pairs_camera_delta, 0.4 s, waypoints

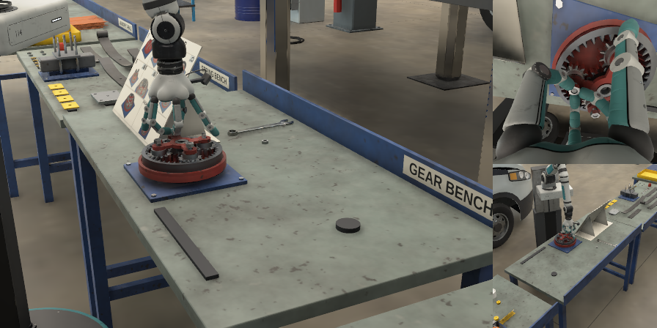R -174 -74 1540, 1 93 37, -29 35 -89, 14, tips 0 -15 131, 95 -31 143, 8 12 132, -9 12 132, -89 -29 145. Base. Camera 584, -2 -93 -37

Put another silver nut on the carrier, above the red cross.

position x=+1 y=+1 z=+0 rotation rx=+0.0 ry=+0.1 rz=+0.0 grip=+3 thumb thumb_x=+0 thumb_y=-1 thumb_z=+0 index index_x=+1 index_y=+0 index_z=+0 middle middle_x=+2 middle_y=+1 middle_z=+0 ring ring_x=+0 ring_y=+1 ring_z=+0 little little_x=+0 little_y=+0 little_z=+0 | base forward=+0 left=+0 turn_left=+0.0
